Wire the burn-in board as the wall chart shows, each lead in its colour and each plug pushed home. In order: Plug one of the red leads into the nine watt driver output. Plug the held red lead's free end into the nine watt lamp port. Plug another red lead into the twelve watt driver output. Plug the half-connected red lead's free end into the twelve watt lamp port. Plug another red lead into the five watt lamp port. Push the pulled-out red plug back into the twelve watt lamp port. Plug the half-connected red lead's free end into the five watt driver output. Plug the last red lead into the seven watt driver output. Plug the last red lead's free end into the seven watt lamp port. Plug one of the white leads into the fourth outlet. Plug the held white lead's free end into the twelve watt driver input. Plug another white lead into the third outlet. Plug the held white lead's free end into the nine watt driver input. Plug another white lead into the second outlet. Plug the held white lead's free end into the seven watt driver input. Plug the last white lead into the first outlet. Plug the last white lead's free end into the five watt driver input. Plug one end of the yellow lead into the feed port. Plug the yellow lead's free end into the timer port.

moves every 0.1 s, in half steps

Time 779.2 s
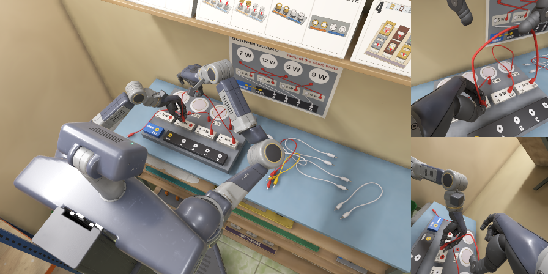C556 R465723457485598515430479568041t515508617i515585618m507544574r490540566l479539560e526717374 L450764454535586463449484415004t514463624i525443626m506446625r490457556l478458551e352751425

R510484489
R501494495500500500500
hold
Li497510496m500503499
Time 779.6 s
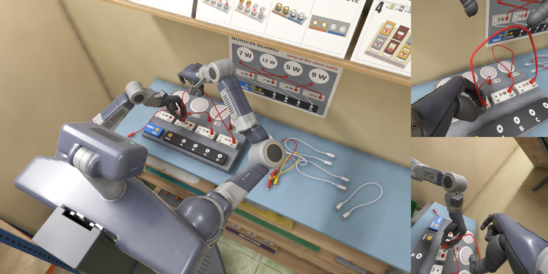C556 R465722456485598515430479568041t516508617i515585618m507544574r490540566l478539560e526716374 L450764454535586463449484415002t515462624i525442626m506447624r490457556l478458551e352752425

Lt502487496i497511496
hold
hold
R503498486500504500500 L497500499504506500500
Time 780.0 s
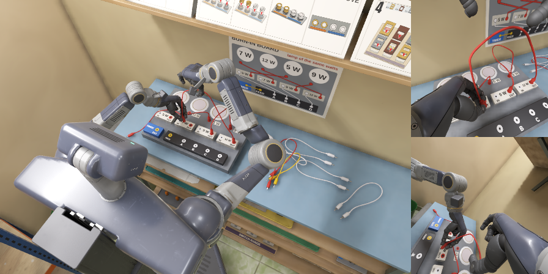C556 R465722456485598515430479568041t516508617i515585618m507544574r490540566l478539560e526716374 L450764454535586463449484416002t515462624i525442626m506447624r490457556l478458551e352752425

R507496473501510502500 L494500506511512498500
R513496452501518502500 L494500518521522499500
R518494433504524502500t499502497i500496494 L496500535528530500500
R521492419504528502500t501512490i501488490e551504437 L505500558531534500500e506482517
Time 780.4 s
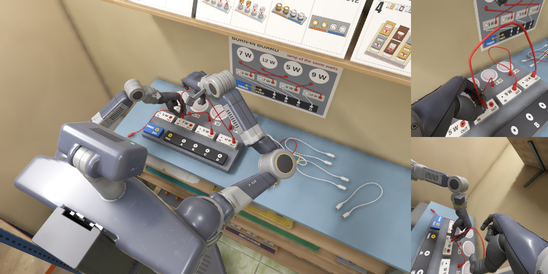C556 R468721444486597519442476578037t515510615i515582614m507544574r490540566l478539560e533718366 L449765461529591471433498425002t515462624i525442626m506447624r490457556l478458551e351751425

R522492417504530502500i501489491e547496434 L516500572529532499500m500501500e518476526
R518494429503526501500t501510493i501491495 L522504571522524498500e527482526
R512496446501520502500t501506498i501494499 L523512561516514500500e532490523
R506498468501512502500t500502499i500495500 L516526542509506499500e525502511
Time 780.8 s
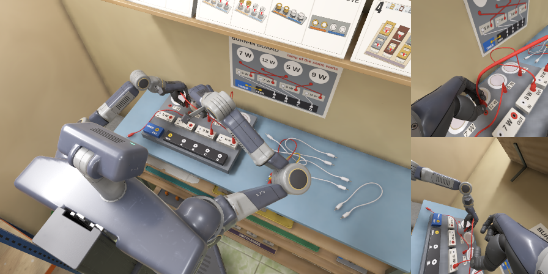C556 R472720430488596524457473586019t517523607i517570608m507544574r490540566l478539560e542717354 L453767476526595481422509438002t514462624i525442626m506447625r490457556l478458551e357747430

R503498486500504500500t500501500i500496500 L509538523e516512500
Ri500498500 L504546507e509520492
R498498497t500503500 L502546499500500500500t504487495i496512495e504522488
Rt500502500 L500534496
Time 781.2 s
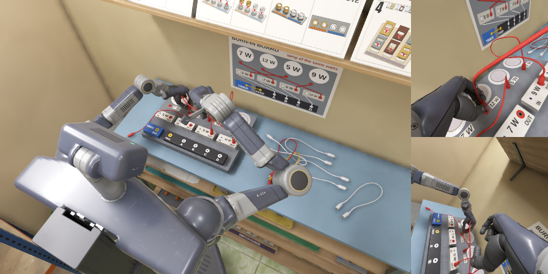C556 R472720430489596524458474587016t517525606i517567608m507544574r490540566l478539560e542717353 L454777478526595481422509438002t514462624i524442626m506447625r490457556l478458551e359751429

Rt500502499i500497499m500500499r500500499l500500499 L498520497
Rt501502500i500499500m499500500r500501500l501500500 L499508498t504487496i498511496
Ri500498499r500500499
Ri500501500m500500501r500500501
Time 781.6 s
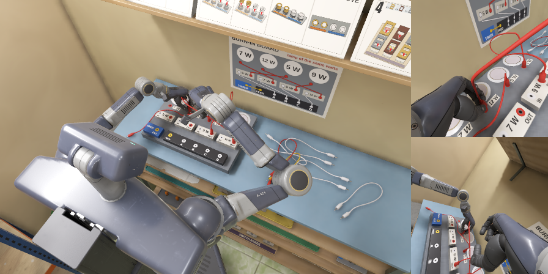C556 R472720430489596524458474587013t517527606i518565607m506544574r490540566l479539560e542717353 L454779478526595481422509438002t515462624i525442626m506448625r490457556l478458551e359752428

Li497512496
hold
hold
hold
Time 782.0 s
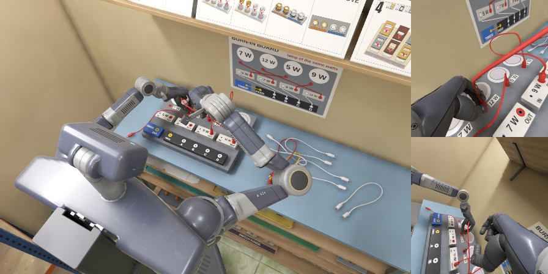C556 R472720430489596524458474587013t518527606i518566607m506544574r490540567l479539560e542717353 L454779478526595481422509438002t515462624i524442626m506447625r490457556l478458551e359752428

L496502498505500504500
L495506499510500505500
L495508499510500505500
L496508498505500504500
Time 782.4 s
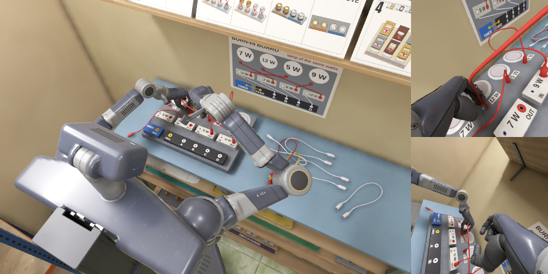C556 R472720430489596524458474587013t518527606i518566607m506544574r490540567l479539560e542717353 L453781479522597487422509439002t515462624i524442626m506448625r490457556l478458551e358752428

L498510497
L501512497501500502500t502487495m500499500
hold
hold
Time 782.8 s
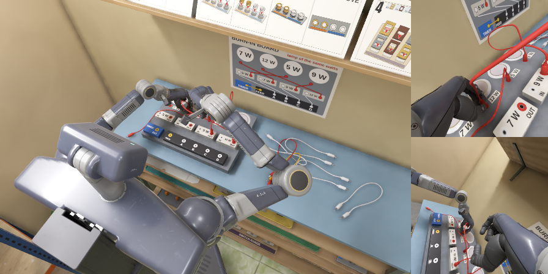C556 R472720430489596524458474587013t518527606i518566607m506544574r490540567l479539560e542717353 L453782479522597488422510438002t515462624i524442626m506447624r490457556l478458551e358753427

hold
hold
L498504497
hold
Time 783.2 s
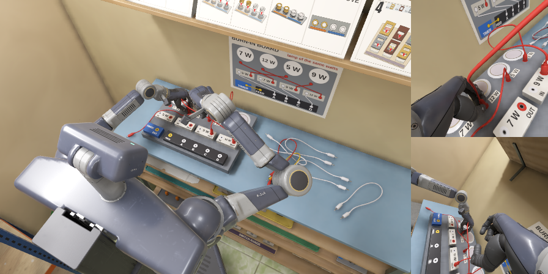C556 R472720430489596524458474587013t518527606i518566607m506544574r490540567l479539560e542717353 L453782479522597488422510438002t515461624i524442626m506447624r490457556l478458551e358753427

hold
L500508496
L500510496t504483493i496517493m500503499
L498512497t504481492i496518492m500504499
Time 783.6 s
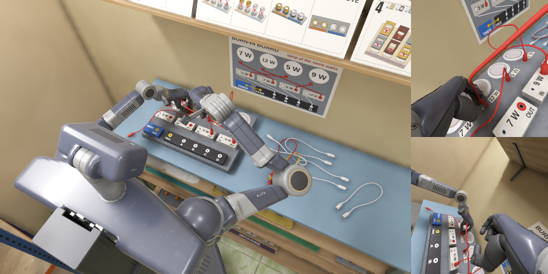C556 R472720430489596524458474587013t518527606i518566607m506544574r490540567l479539560e542717353 L453782479522597488422510438002t515461624i524442626m506447624r490457556l478458551e358753427

L498514497
L500516496t504480493
L500518496i496517493
L500518496m500502499
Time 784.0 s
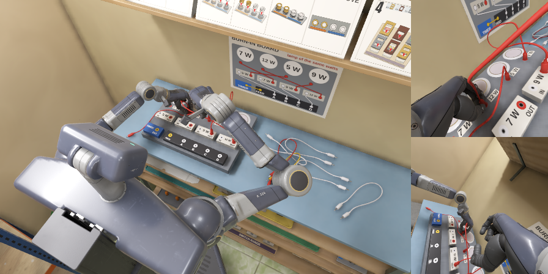C556 R472720430489596524458474587013t518527606i518566607m506544574r490540567l479539560e542717353 L453783479522597488422510438001t515461624i524441626m506449624r490457556l478458551e358754426

L500516496
L499518498
hold
L499514498m500501500
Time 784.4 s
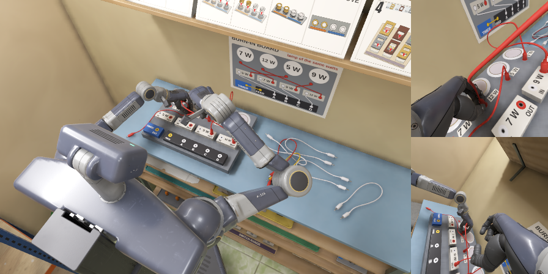C556 R472720429489596524458474587013t518527606i518566607m506544574r490540567l479539560e542717353 L453783478522597488422510439001t515460624i523441626m506449624r490457556l478458551e358754426

L499510498
L499506498
L499500498
hold
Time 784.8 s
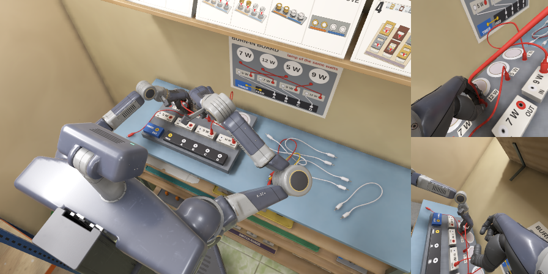C556 R472720430489596524458474587013t518527606i518566607m506544574r490540567l479539560e542717353 L453783478522597487422509439001t515460624i523441626m505449624r490457556l478458551e358754427

L499500498
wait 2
Rt500501500r500500499 L501498497t502491497i499509497m501500500
Rt500503499i500497499m500500499r500500498l500501499 L501496497t500501500i500501500m500501500
Rt500501500i500499500m500500499r500500499l500501500 L499496498t500502500i500499500m500498500
Rt500503499i500497499m500500499l500500499 L495494503t500503500i499498500m500497500
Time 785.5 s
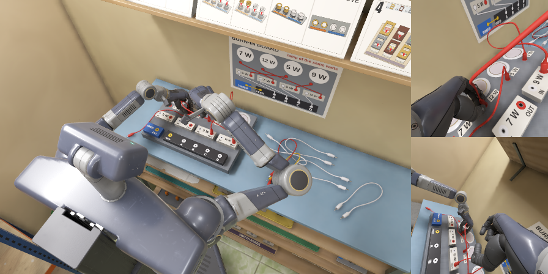C556 R472720430489596524458474587010t518529606i518565607m506544574r490540565l479539559e542717353 L453783479521597487422509439004t515462624i524439627m506448624r490457556l478458551e358754427

Rt500502501i500498501m500500501r500500501l500500501 L484480519t500503500i499497500m500495500e495482510
Rt500501500i500499500m500500501l500499500 L473462533t500507500i499494499m500490500r500501502l500501501e491472517
Rt500503499i500497499m500500498r500500498l500500498 L472444526t500510500i500492499m500488501r501504504l501502505e491468517
Rt500499500i500499500m499500500r499500500l500500499 L477432512i500496499r500501505l500501504e490468515
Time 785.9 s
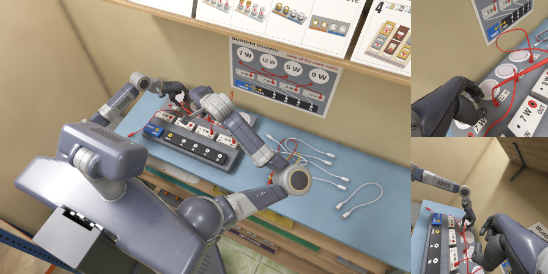C556 R472720430489596524458474587006t518532606i518562607m506544573r490540565l479539558e542717353 L447773484521597487422509438022t515471624i523431626m506436625r490459559l478460554e356749429

R499500498t500502499i500497499m500500499r500500499 L473436486r500501503l501502504e479476503
R494502501t500500501i500500501m500500501r500500501l500500501 L464446459i500502500m501498500r500499504l501501504e465490488
R478506513497500499500t500503499i500497499m500500499r500500499l500500499 L452448443l501501504e453498477
R460510526493498497500t500499501i500501501m500500501r500500501l500500501 L440452438r500499503e449500470
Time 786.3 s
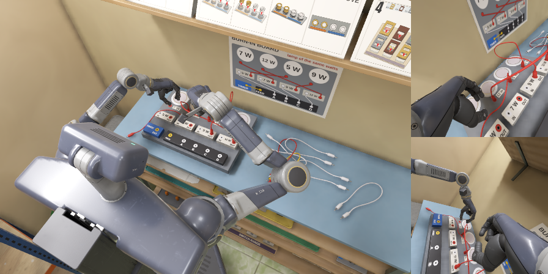C556 R469721432489597522458475587004t518533606i518561607m506543573r490540565l478539558e541717355 L438761475522597488422510438026t515474624i523433626m507433625r490459563l479461558e349746427

R439518542492496495500 L429460456497500499500r500500502e452498466
R423524554492496495500 L418470480493498500500e457496467
R415526561492496495500 L406476498490498499500r500501501e458494469
R413526562492494495500 L397478511492500498500r500501501e462492472
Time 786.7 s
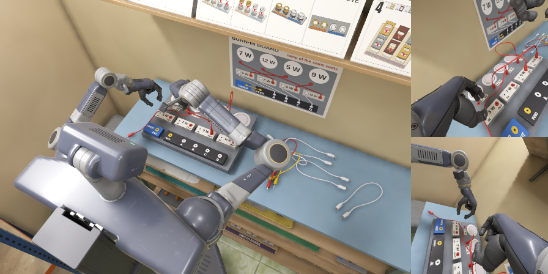C556 R454726443492598516454482587006t518531606i518563608m506543574r490540566l478539560e530712371 L422755472522596485423508437026t515474624i523433626m507433625r490459565l479461559e338745419

R413526562491494496500 L393478516493500500500e467488476
R413526562491496496500 L393478516491500501500e470484478
R412528560491496493500 L394478515490498499500e474480483
R413528562493494492500 L394480515491498501500e476476487
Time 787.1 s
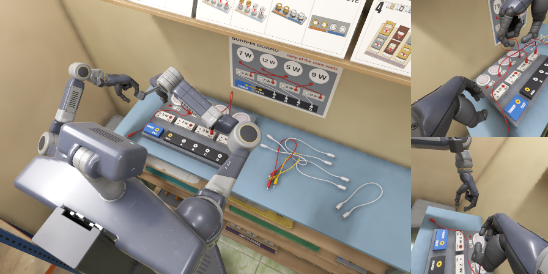C556 R435732457495600507450491586007t518531607i518563608m506543574r490540566l478539560e510709386 L398750475524595479423505436026t515474624i523433626m507433625r490460566l479461559e330742413

R415532561494494494500 L393480516493498500500e479472492
R421540555493496497500 L397478515493498500500e481470495
R435556544495498496500 L409480513493500500500e487470501
R456572531496498498500 L429484510494500501500e491472505
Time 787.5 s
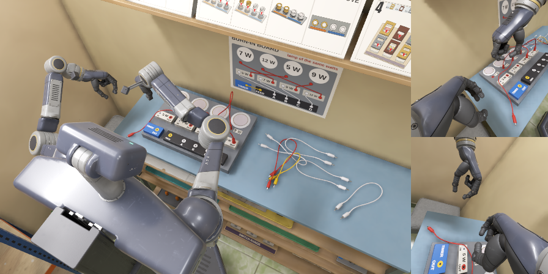C556 R417742469499600501447499585007t518531607i518563608m506543574r490540566l478539560e487709393 L375746479525593473424502435026t515474624i523433626m507433625r490460566l479461559e326736412

R478582518 L456490505e495480503
R492588507500500500500 L479494501498500501500
R500584500502500499500
R501574497
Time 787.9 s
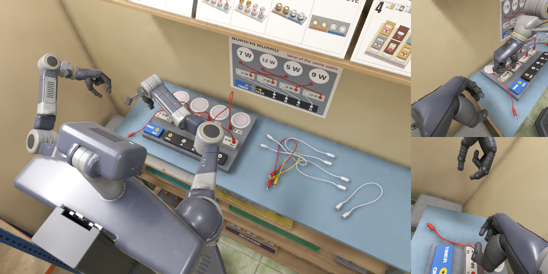C556 R414763472500600500446500584007t518531607i518563608m506543574r490540566l478539560e482718394 L368745480524593471424500435026t515474624i523433626m507433625r490460566l479461559e325733412

R500552496
R500530496
R502512496
L501498497
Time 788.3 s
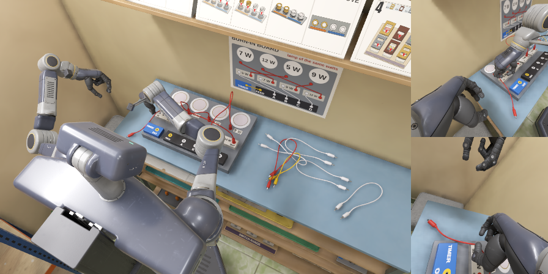C556 R414769472500600500446500584007t518531607i518563608m506543574r490540566l478539560e482723393 L368745480524593471424500435026t515474624i523433626m507433625r490460566l479461559e325733412

hold
R501498497
R501500497
R501510497500498500500
R499522498500496500500
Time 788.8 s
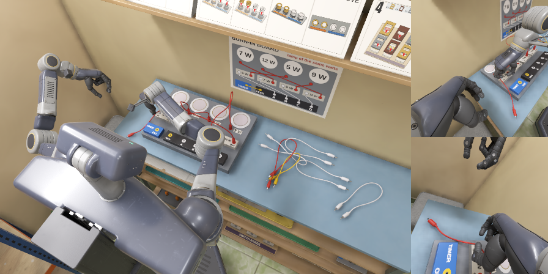C556 R414771472500600500445500584007t518531607i518563608m506543574r490540566l478539560e482723393 L368745480524593471424500435026t515474624i523433626m507433625r490460566l479461559e325733412

R499538498500494500500
R499550498500492500500
R497550499501494502500e489520497
R498544497501494502500
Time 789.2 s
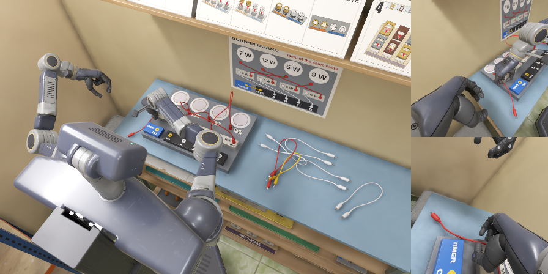C556 R413782473500600500441500581007t518531607i518563608m506543574r490540566l478539560e480728392 L368745480524593471424500435026t515474624i523433626m507433625r490460566l479461559e325733412

R501534497
R501524497
R501514497
R501508497
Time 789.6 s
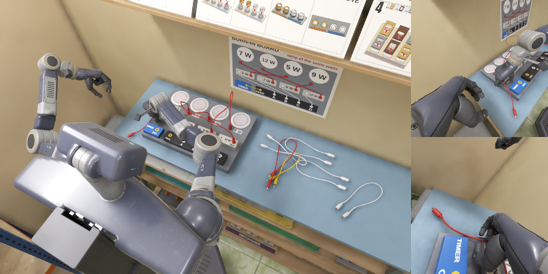C556 R413787473499600500440500580007t518531607i518563608m506543574r490540566l478539560e479731392 L368745480524593471424500435026t515474624i523433626m507433625r490460566l479461559e325733412

hold
hold
Rt500504500i500496500
Rt500505500i500495500
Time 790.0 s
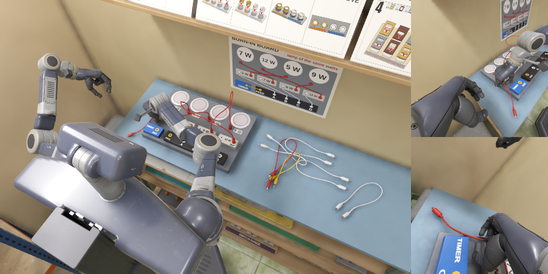C556 R413787473499600500440500580004t518533607i518561608m506543574r490540566l478539560e479731391 L368745480524593471424500435026t515474624i523433626m507433625r490460566l479461559e325733412

Ri501495500
Ri501495500
Rt500501500i501495500
Rt500501500i500495500
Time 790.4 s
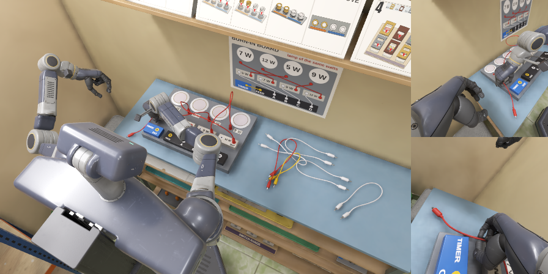C556 R413787473499600500440500580000t518536607i519555608m506543574r490540566l478539560e479731391 L368745480524593471424500435026t515474624i523433626m507433625r490460566l479461559e325733412

Rt500502500i500495500
Rt500503500i501495499
Rt500505499i501495498
Rt500505499i501495498
